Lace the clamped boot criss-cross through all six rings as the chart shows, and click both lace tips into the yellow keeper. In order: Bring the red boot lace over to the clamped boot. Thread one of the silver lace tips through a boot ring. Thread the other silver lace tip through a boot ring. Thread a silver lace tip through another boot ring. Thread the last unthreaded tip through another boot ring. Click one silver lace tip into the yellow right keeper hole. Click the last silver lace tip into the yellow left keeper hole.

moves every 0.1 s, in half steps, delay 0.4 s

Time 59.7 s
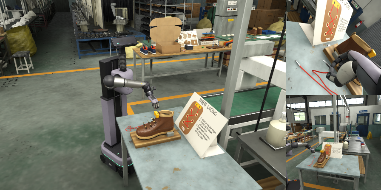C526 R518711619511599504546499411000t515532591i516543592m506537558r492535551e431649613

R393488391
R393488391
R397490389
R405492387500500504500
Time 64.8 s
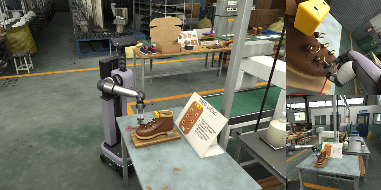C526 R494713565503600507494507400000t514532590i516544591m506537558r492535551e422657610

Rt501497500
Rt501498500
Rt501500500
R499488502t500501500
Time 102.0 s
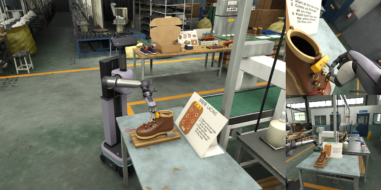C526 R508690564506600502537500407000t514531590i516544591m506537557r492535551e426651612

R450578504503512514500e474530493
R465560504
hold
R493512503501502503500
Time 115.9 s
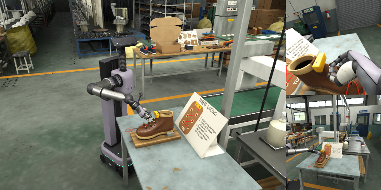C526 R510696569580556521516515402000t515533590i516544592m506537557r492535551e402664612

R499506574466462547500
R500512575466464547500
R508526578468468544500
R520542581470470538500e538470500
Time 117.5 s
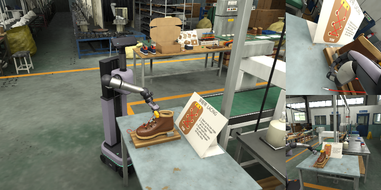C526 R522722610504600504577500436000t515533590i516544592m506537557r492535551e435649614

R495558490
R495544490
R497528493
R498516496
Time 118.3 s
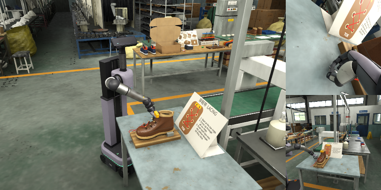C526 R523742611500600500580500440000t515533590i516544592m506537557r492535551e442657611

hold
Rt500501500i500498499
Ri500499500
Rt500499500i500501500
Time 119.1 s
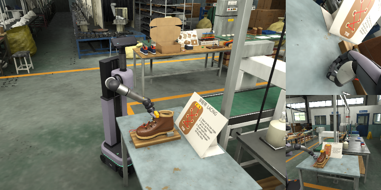C526 R523743611500600500580500440000t515533591i516544592m506537557r492535551e442658611

Rm500500504r500499503
Rr500499503
Rm500500502r500500502
R501496503m500500502
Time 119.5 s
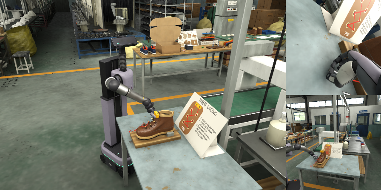C526 R523743611500600500580500439003t515528590i515550592m506537558r492535551e442658611

R501484503
R502470501
R502458501
R499456502
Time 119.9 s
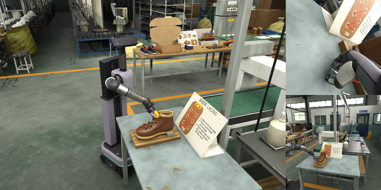C526 R523743611500600500580500439006t514526590i515553592m506536562r492534555e442658611

R499466502
hold
hold
hold
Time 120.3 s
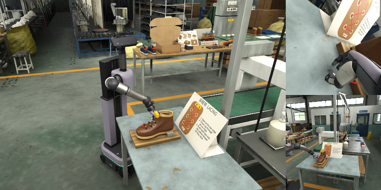C526 R523738611500600500580500440006t514526590i515553592m506537562r492534555e441655612

hold
R474486477496486502500
R446474450493472503500
R425466428492460505500e397492495
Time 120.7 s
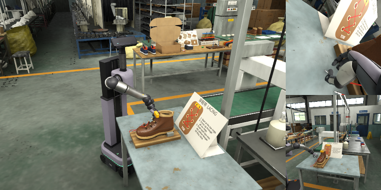C526 R523736610500600500580500440006t514526590i515553592m506537562r492534555e440653612

R420466424492458505500e393498497
R433486437492464505500
R452508456493474503500
R473536476
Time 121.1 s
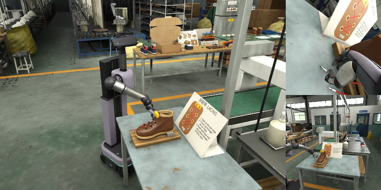C526 R517733604499600497586500449006t514526590i515553592m506537562r492534555e431652612

R489552488
R495544497
R500526500
hold
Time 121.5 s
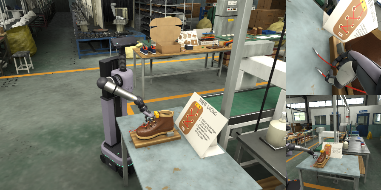C526 R508733595498600494593500464006t514526590i515553592m506537562r492534555e421654611

hold
hold
R501510503
R498520503
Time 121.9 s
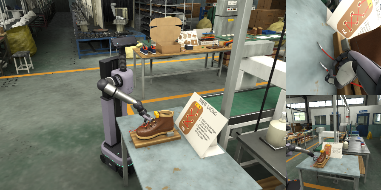C526 R507738595497600493594500465006t514526590i515553592m506537562r492534555e422656610

R498528503
R499526502
R501518503
hold
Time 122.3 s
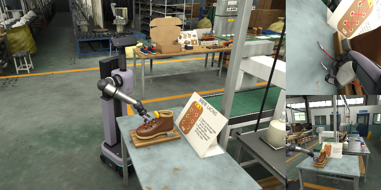C526 R507740595497600493594500465006t514526590i515553592m506537562r492534555e423657610

hold
hold
hold
hold
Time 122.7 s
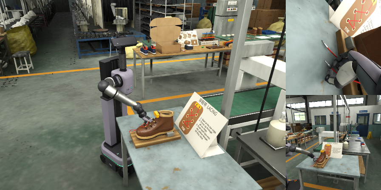C526 R507743595498600493594500465006t514526590i515553592m506537562r492534555e423659609

R500500500500496500500
R499500497500492500500i500501500
hold
hold
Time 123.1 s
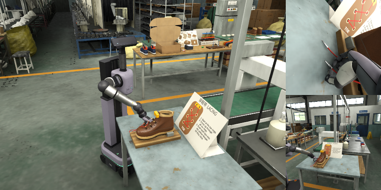C526 R507743595498600493594500465006t514526590i515552592m506537562r492534555e423659609

hold
hold
hold
Rt500505500i500496501
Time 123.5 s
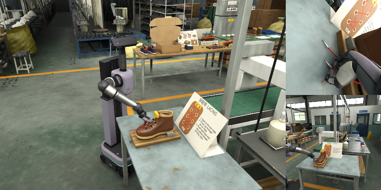C526 R507743595498600493595500468006t514526590i515553591m506537562r492534555e423658609

hold
Ri500495500
R501500503t500503500i501495500
Rt500502500i501495500
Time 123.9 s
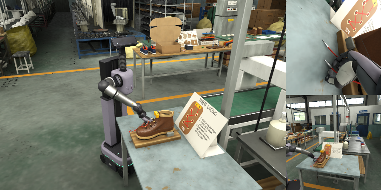C526 R507743594498600493595500468005t515527590i515552591m506537562r492534555e423658609

Rt500502500i501495500
Rt500503500i500501500
Rt500504500i499502500
Rt500501499i500498500
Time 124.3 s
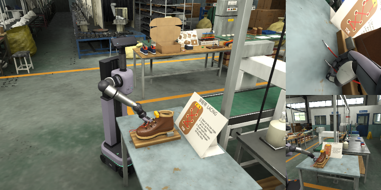C526 R507743594498600493595500468000t515531591i516546592m506537562r492534555e423658609

Rt500501498i500496499m500500498r500500499
Rm500500497r500500498
hold
Rm500500497r500500498
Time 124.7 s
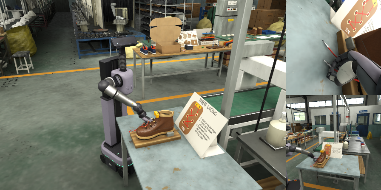C526 R507743595498600493595500468000t514534591i516546592m506537563r492534555e423658609

Rr500500498
hold
Rm500500499r500501499
Rr500501499
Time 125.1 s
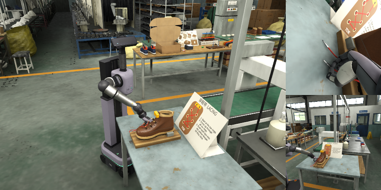C526 R507743594498600493595500468000t514532590i516544591m506537559r492534553e423658609

R499494502
R499486502
R499468502
R501448503
R497430501501512498500
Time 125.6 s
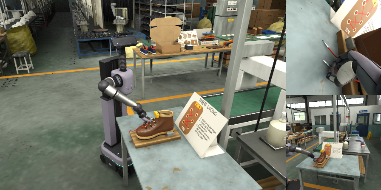C526 R507743595498600493595500468000t514532590i516544591m506537558r492535551e423658609

R490418496504532498500
R482412491506552494500
R478406486507570493500
R475404484508578491500
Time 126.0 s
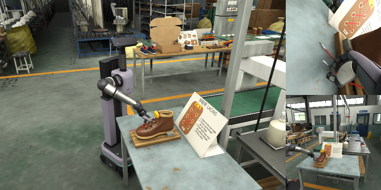C526 R507737594498600493594500467000t514532590i516544591m506537558r492535551e421654611

R475404484508584491500e477468521
R474406481508586491500e487466520
R474410477508586491500e496464521
R478412460507574493500e503468518
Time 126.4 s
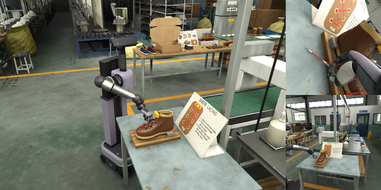C526 R504723592500600498578499438000t514532590i516544591m506537558r492535551e416649614

R482410435505552496500e502478513
R486420409
R490440390
R493470385498500503500
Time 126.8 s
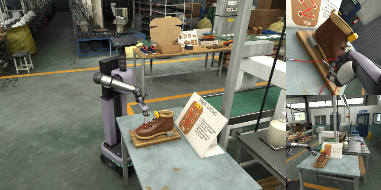C526 R500708589505600501543499410000t514532590i516544591m506537558r492535551e414644617

R494504388493494507500
R495532394489490510500
R494552400488488511500
R494552419489490510500
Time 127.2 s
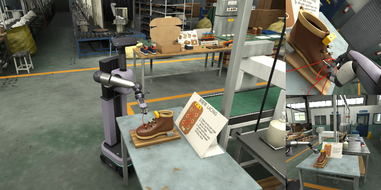C526 R498698573506600502532500405000t514532590i516544591m506537558r492535551e416643617

R497536448
hold
hold
R500500500
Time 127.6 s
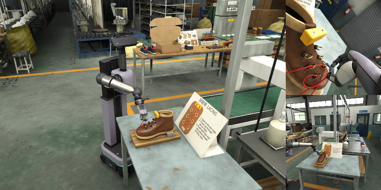C526 R497704556500600498537498407000t514532590i516544591m506537558r492535551e422647614

R499500502498500499500
hold
R501498503
hold
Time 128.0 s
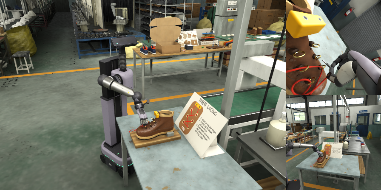C526 R496707553499600496538497408000t514532590i516544591m506537558r492535551e423648613

hold
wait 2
R501496503
hold
hold
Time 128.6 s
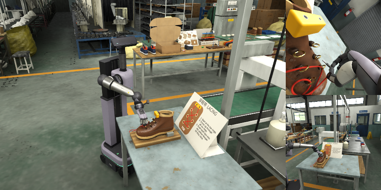C526 R496707553499600496538496408000t514532590i516544591m506537558r492535551e423648613

R505504503501504498500e499508497
R507510504501506494500
R510516504503510492500
R511516505503510492500
R508512505501508494500
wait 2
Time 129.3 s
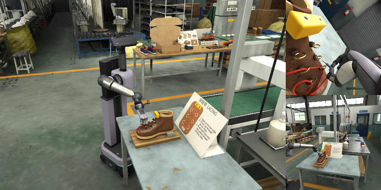C526 R497708553501600496535496407000t514532590i516544591m506537558r492535551e423650613

hold
hold
hold
R503498502497506508500
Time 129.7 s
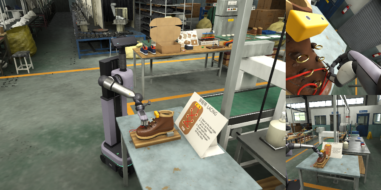C526 R498710554504600497532496405000t514532590i516544591m506537558r492535551e424650613

R505498503494510513500
R511498505
R515500507497504505500
R516500508499500497500
R518502509501496491500
R520502510504494486500
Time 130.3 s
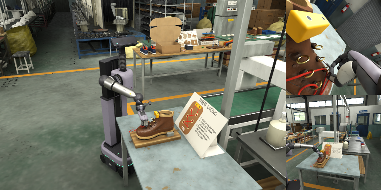C526 R499710554500600496529496404000t514532590i516544591m506537558r492535551e427649613

R520504510504492482500
R518504509508492476500
R516504508509490475500
R513502506506484475500
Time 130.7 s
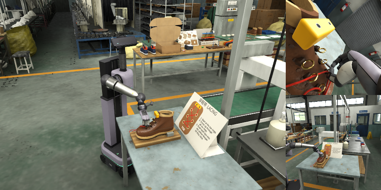C526 R501710554501600495529495404000t514532590i516544591m506537558r492535551e428649613

R511502502500476477500
R509500501494468480500
R506500499492464483500
R504498500493472489500
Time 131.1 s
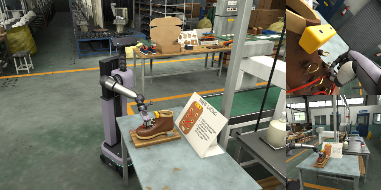C526 R505711556513599499533495406000t514532590i516544591m506537558r492535551e425651612

R504498500494482494500
hold
hold
hold
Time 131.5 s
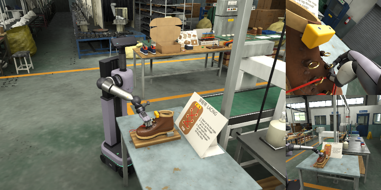C526 R506711555524597501548489413000t514532590i516544591m506537558r492535551e419655611

R502498504
hold
Rt500501500i500500499m500500501r500500501
Rt500498500i499504500m500499503r500499503
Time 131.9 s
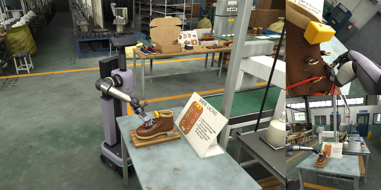C526 R506711555526597500552486416000t514532590i516544591m506537558r492535551e419656611

Rt500496500i499507500r500499504
Rt500495500i499507500m500499503r500499504
Ri499506500
Ri500502500m499501501
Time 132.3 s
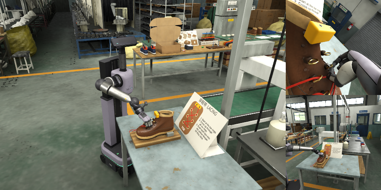C526 R506711555526597500552486416000t514532590i516544591m506537558r492535551e419656611

Rt500500501m499501501
R499496502
R496488502
R494478501
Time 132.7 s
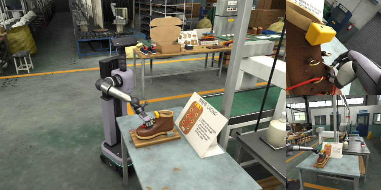C526 R507711555526597500552486416004t514527590i515552591m506536561r492534556e419656611

R493470503i500499500
R493466503
R495474504
hold
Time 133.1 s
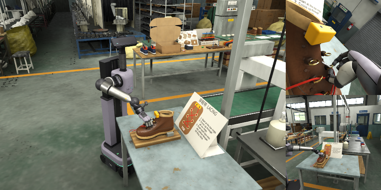C526 R506711555525597500552486416004t514527591i515552591m505536562r492534556e418655611

hold
hold
hold
R507494504507496519500t501501499e528500496
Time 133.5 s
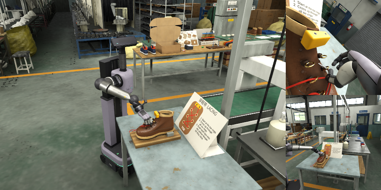C526 R505706555525597500552486416004t514528591i515552591m505536562r492534556e417654611

R515492509513492539500
R522488514521488553500
R528490520522486559500
R527498521521488550500
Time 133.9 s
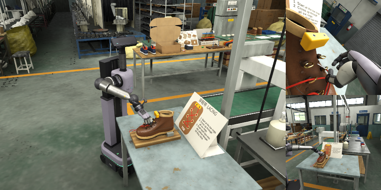C526 R505706555524597501552488416004t514528591i515552591m505536562r492534556e418654611

R524508522516490538500
R519518519510494522500
R513524513
R506526509
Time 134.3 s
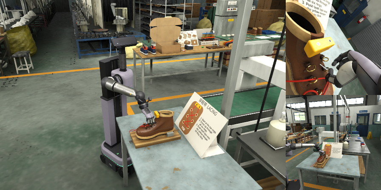C526 R508705557494599512558513419003t515528590i515551591m505536562r492534556e434653612

R501524506
hold
hold
hold
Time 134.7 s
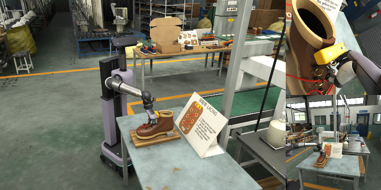C526 R510708560484597517558523422003t515528590i515551591m505536562r492534556e441654612

hold
hold
R501498503
Rt499503500i500496500
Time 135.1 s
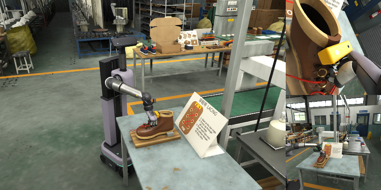C526 R510711560484597516558523422003t515528590i515551591m505536562r492534556e441654612

Rt499504500i500495500
hold
Rt500503500i501495500
Rt500503500i500495500
hold
Rt500499500i500499499
Rt501501499i501498498m500500499r500500498
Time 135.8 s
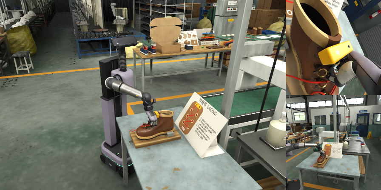C526 R510711560484597516558523422000t514532590i515547592m505536562r492534556e441654612

Rm500500498
Rt501503499i501497499m500500497r500500497
Ri500498499
Rm500500498r500500498
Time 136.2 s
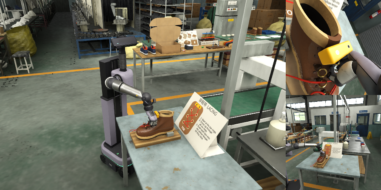C526 R510711560484597516558522422000t514532591i516545592m505536562r492534556e441654612

Rt500502499m500500498r500501498
hold
hold
hold
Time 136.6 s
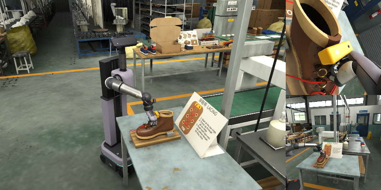C526 R510711560484597516558522422000t515533590i516545592m505536559r492534553e441654612

hold
R499500502
hold
hold
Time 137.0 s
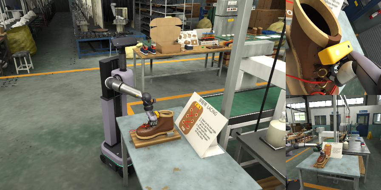C526 R510711560484597516558523422000t514533590i516545592m505536558r492535551e441654612

R499496502507502485500i501497499
R499494502511504471500m500500499r500500499
R499492502516506458500t501503499
R498490503517508454500
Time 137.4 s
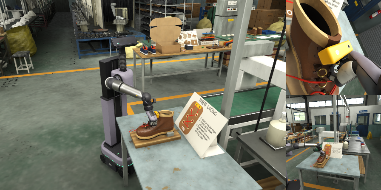C526 R510711560484597516558522422000t514533590i516545592m505536557r492535551e441654612

R498488503518508452500m500501499
R498488503519508451500e431536486
R497490501519508451500
R496490500519510451500
